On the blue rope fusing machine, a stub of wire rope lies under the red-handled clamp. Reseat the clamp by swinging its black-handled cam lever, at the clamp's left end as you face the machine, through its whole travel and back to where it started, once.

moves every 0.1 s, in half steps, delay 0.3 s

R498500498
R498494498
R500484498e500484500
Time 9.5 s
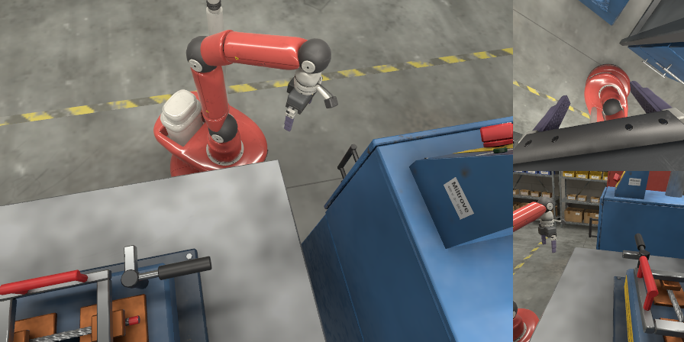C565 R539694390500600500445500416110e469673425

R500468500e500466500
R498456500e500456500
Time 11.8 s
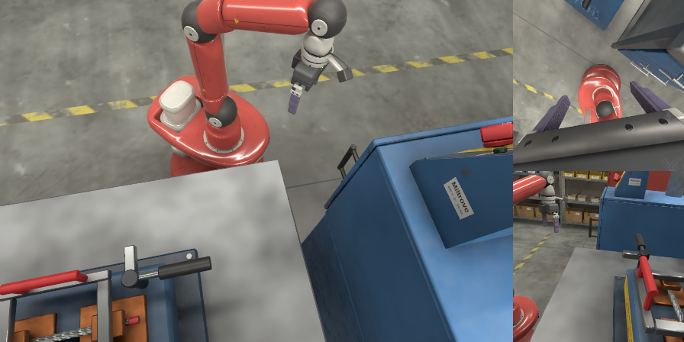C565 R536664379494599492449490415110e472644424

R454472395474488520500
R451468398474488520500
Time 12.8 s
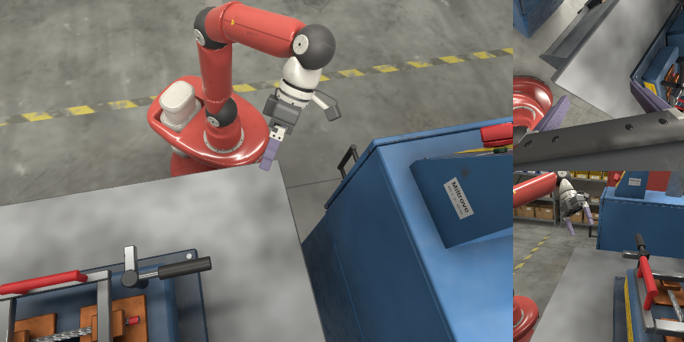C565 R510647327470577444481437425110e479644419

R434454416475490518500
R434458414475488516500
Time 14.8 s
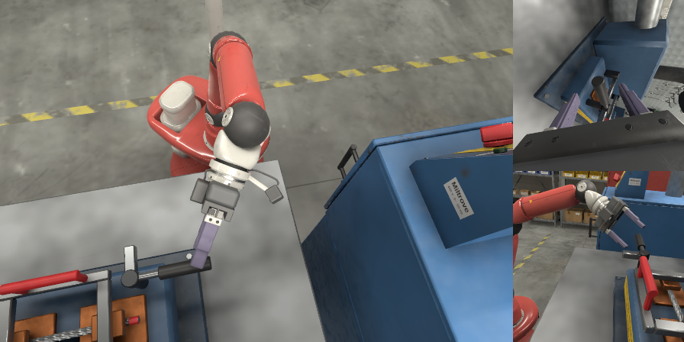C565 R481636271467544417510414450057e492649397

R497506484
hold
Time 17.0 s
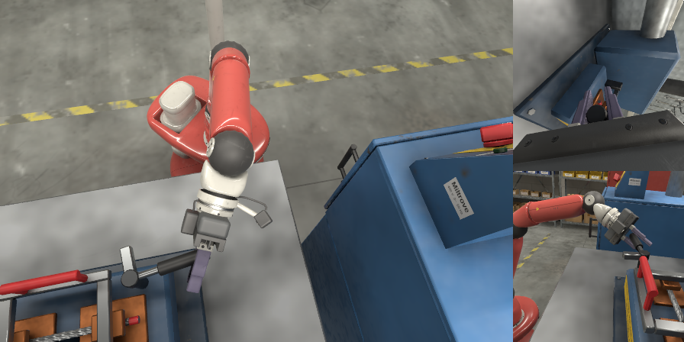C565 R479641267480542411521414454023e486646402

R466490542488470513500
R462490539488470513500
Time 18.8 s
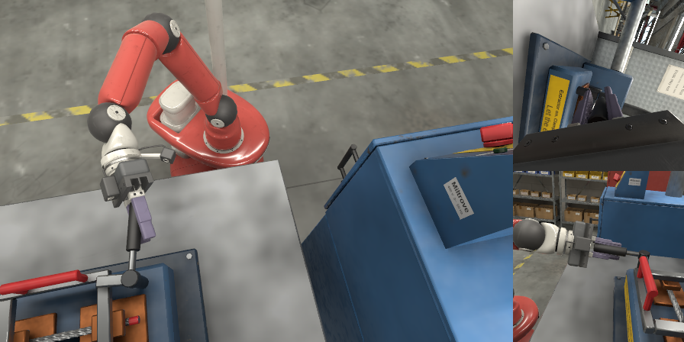C565 R457638283544514411548413510023e436654418

hold
R498492502498508500500
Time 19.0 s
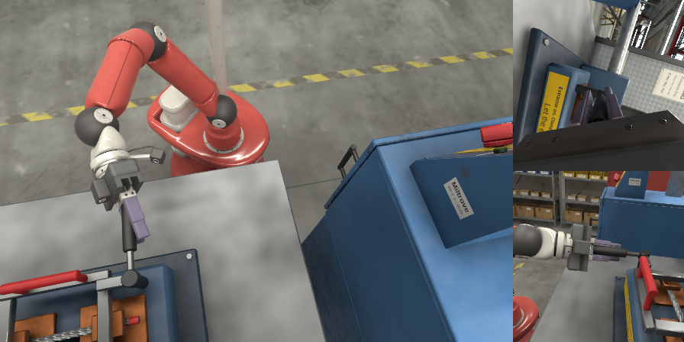C565 R456638283544514411548413510023e434655418

R513494503504520501500e550474522
R531498503513530501500e589460523
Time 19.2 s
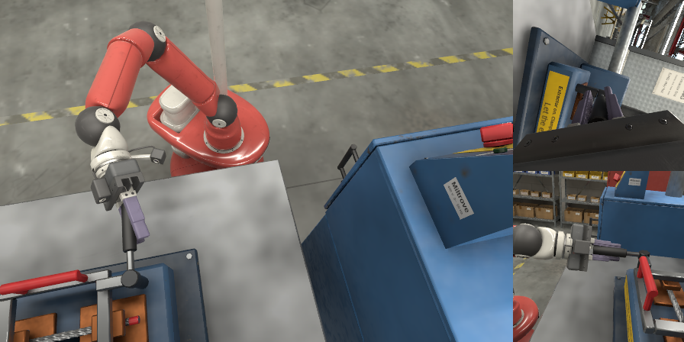C565 R456638283544514411549413510023e434655418

R546500502519534502500e623450518
R552502497523532503500e644452501
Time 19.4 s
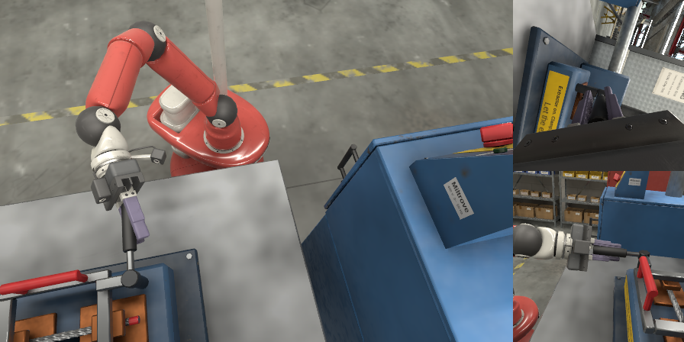C565 R456637283541513410549413509023e436654420

R559504491527530502500
R560506483528530498500
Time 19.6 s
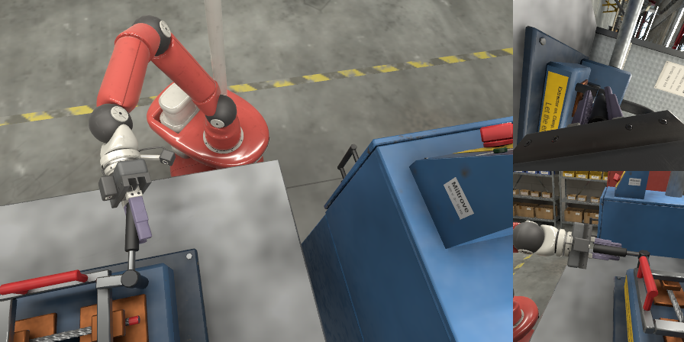C565 R459638283530514406548412502023e445650423

R553504478523530495500
R543502472521530493500
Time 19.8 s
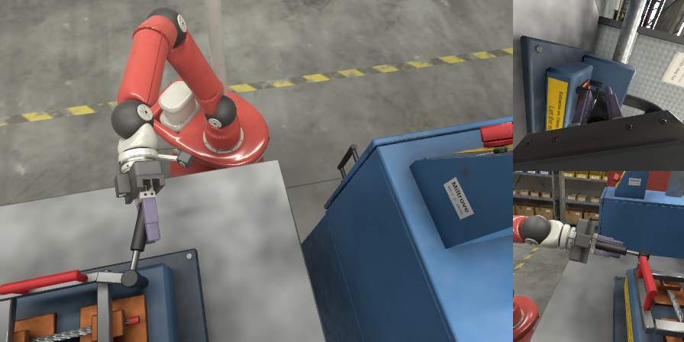C565 R463638282519519404547412492023e459646423

R536502467519532492500
R533502462516532488500
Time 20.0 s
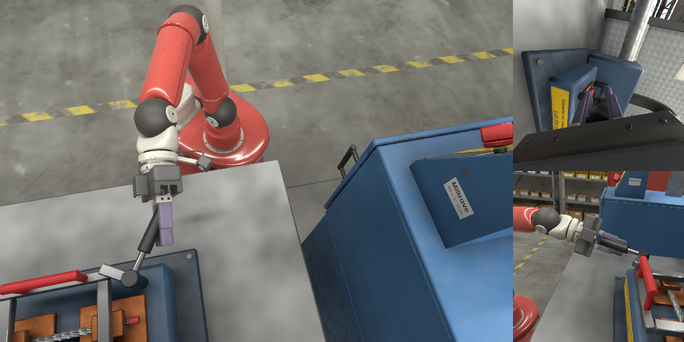C565 R469639280508526404544413480023e470644420

R529494463515530486500
R524494460513530487500
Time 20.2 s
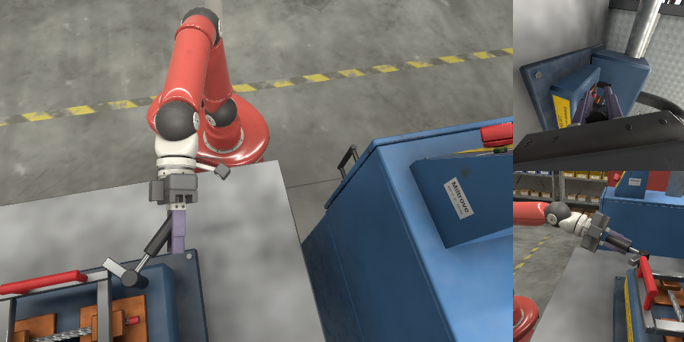C565 R473640276498532405539413470023e477644415

R518494459511530485500
R511490465508528488500
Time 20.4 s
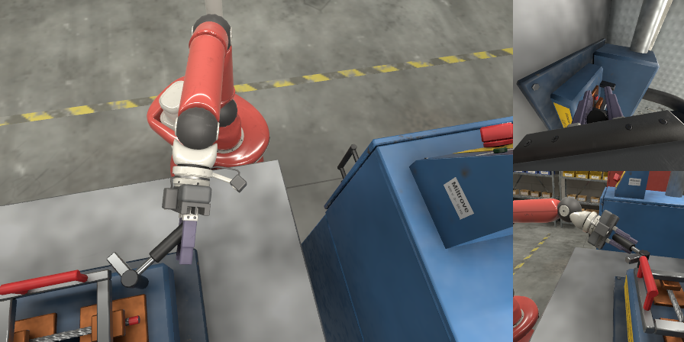C565 R476640272489536407532413463023e484645408

R506490470504524491500
R506488472503516495500
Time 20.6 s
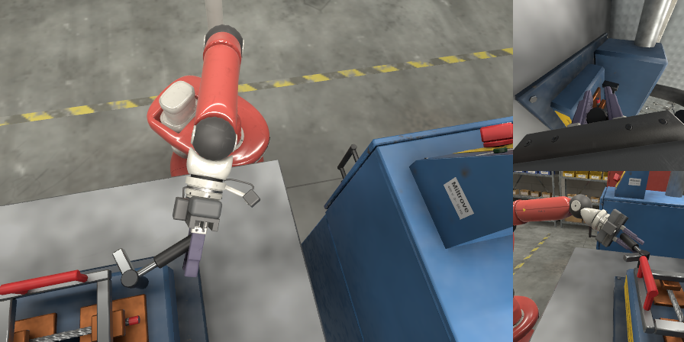C565 R479641268480540411523413456023e492648400

R508488472
R507488478
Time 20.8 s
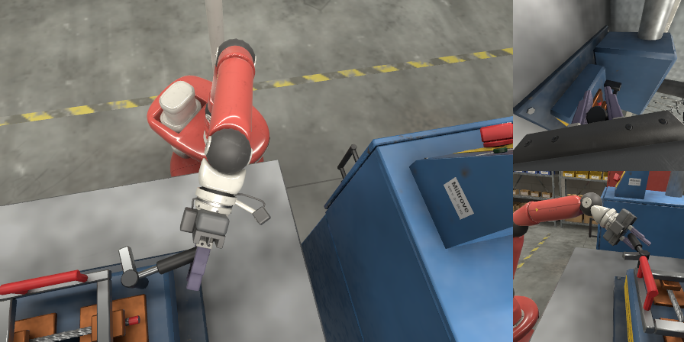C565 R479641263472542414515413453023e497651393

hold
hold
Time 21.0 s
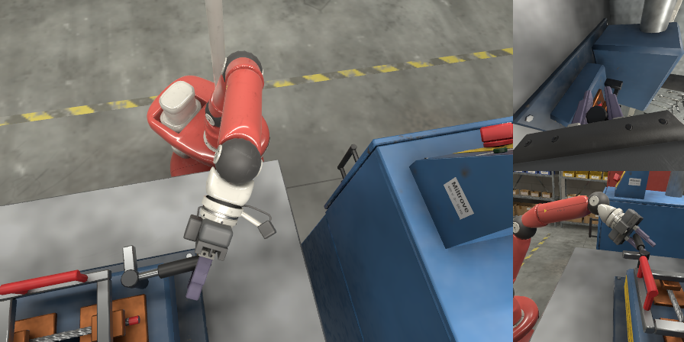C565 R479641261468543416511413451023e499653389

hold
R505488493502500502500
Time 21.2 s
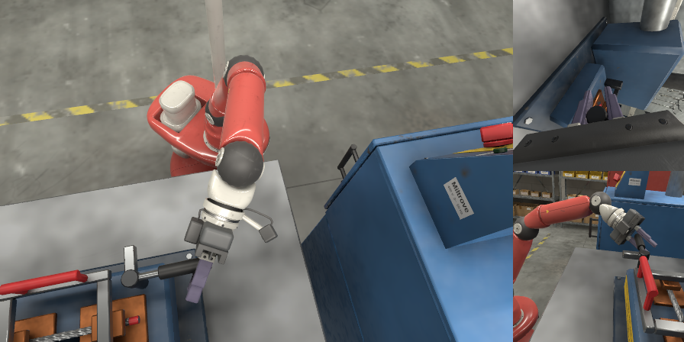C565 R480641261468543416511413452023e499653389

R500496500502502502519
hold
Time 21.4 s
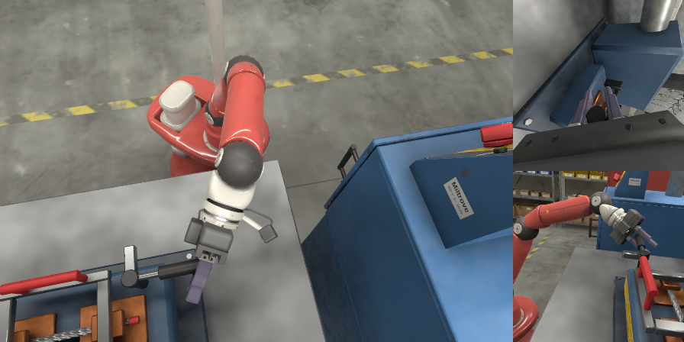C565 R480641261468543416511413452023e499653389

R500496500
R497500503502502500500
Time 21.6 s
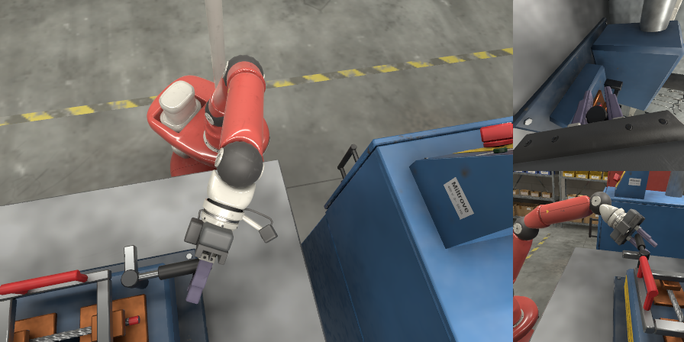C565 R480641261468543415511413452023e499652389

R496496509502502500530
R499486531
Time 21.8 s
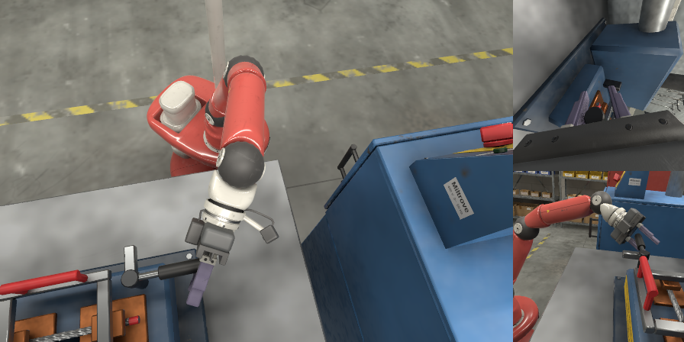C565 R480641260467543416511413451042e499653388

R504474554500500500540
R509458578500500500540
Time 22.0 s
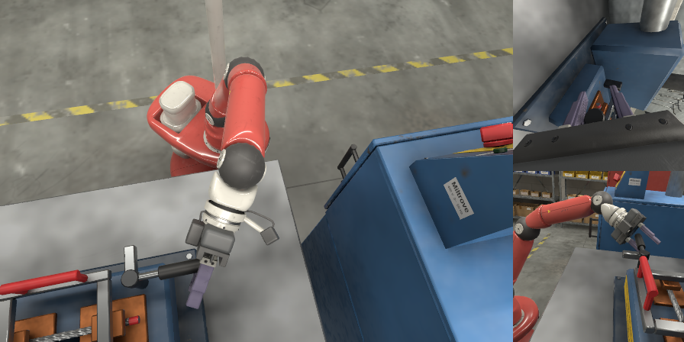C565 R480641260467544416510413451056e499653388

R514450589500500500500
R515448595
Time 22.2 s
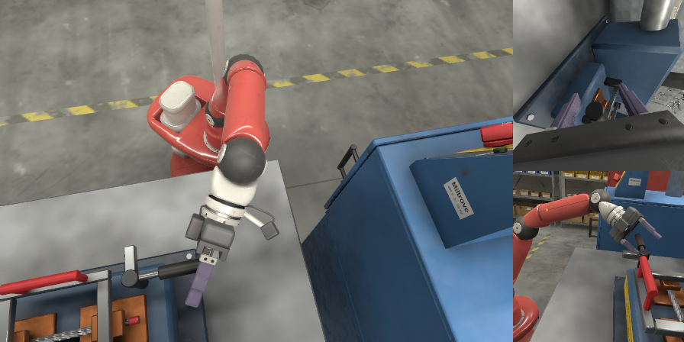C565 R480638266467543416510413451085e498651393

R513450594
R507458578
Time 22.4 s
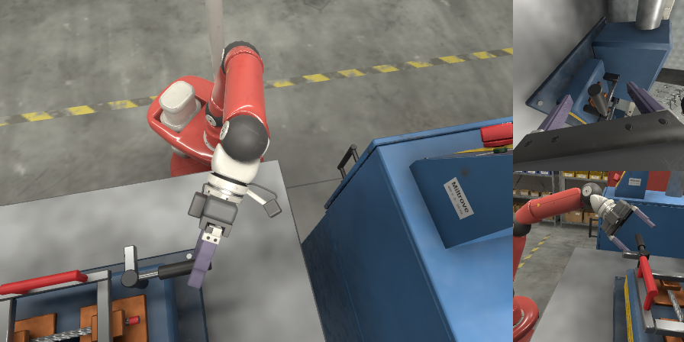C565 R482632278467543416511413451110e495648401

R507468558
R505482532
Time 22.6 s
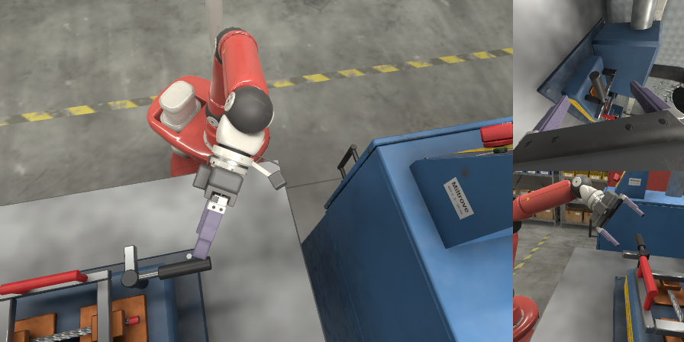C565 R483628285467543416511413451110e489645409

hold
R498500500
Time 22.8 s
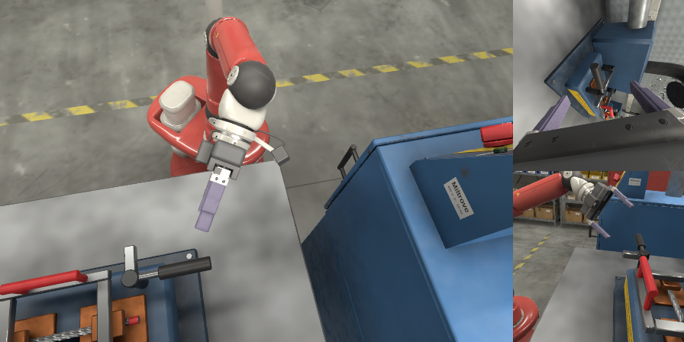C565 R484624293467543416511413451110e484645412

R498500500
hold
